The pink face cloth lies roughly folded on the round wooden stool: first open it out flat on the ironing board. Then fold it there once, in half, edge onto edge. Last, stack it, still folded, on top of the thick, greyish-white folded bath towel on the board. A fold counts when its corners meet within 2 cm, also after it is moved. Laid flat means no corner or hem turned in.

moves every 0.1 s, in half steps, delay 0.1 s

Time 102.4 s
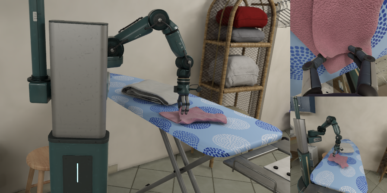C517 R549611580503599484520484403042t500471622i510528623m490528623e512509585

R482496529508502501500
R482494529510500503500
R484480522507500502500
R490460513506500501500
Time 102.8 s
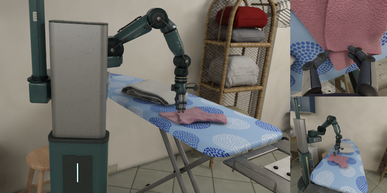C517 R546610586502599489520489403042t500471622i510528623m490528623e511507587

R495448506504492502500
R502448499501480504500
R508454494502464506500
R508466491503448510500
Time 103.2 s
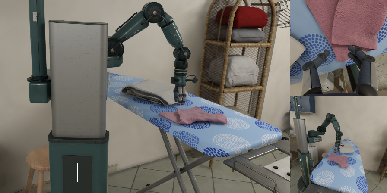C517 R545599587501600492531492405042t500471622i510528623m490528623e506500585

R510472490504440512500
R513472490504436512500
R513472490504434512500
R511474491506434511500
